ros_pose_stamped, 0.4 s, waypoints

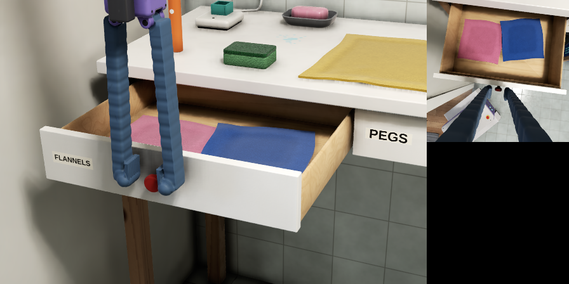R 569 178 793, 0 -1 -100, 71 -70 0, 50. Camera 344 -820 1314, 29 86 -42, 94 -33 -3
pose: {position: {x: 0.5691, y: 0.1776, z: 0.7927}, orientation: {x: 0.922, y: 0.387, z: -0.003, w: 0.002}}
gripper: {position: 0.0499}

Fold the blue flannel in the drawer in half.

pose: {position: {x: 0.5883, y: 0.1795, z: 0.8600}, orientation: {x: 0.922, y: 0.387, z: -0.004, w: 0.002}}
